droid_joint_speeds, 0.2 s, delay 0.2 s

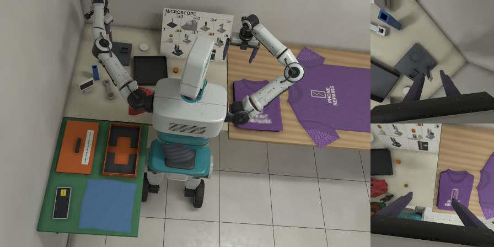R joints 152 43 -122 101 -46 98 -131, 377 -227 362, 0 0 -100, 0 -100 0, 128. L joints 108 44 -117 37 -71 81 -45, 614 524 185, 18 3 -98, 56 82 13, 50. Torso joints 338. Base. Camera -817 94 1789, 48 -5 -88, 8 -99 10

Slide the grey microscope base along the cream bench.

[0.00, 0.00, 0.00, 0.00, 0.00, 0.00, 0.00, 0.00, 0.09, 0.19, -0.03, 0.52, -0.14, -0.48, 1.42, 0.61, 0.000, 0.000, 0.000, 0.00]
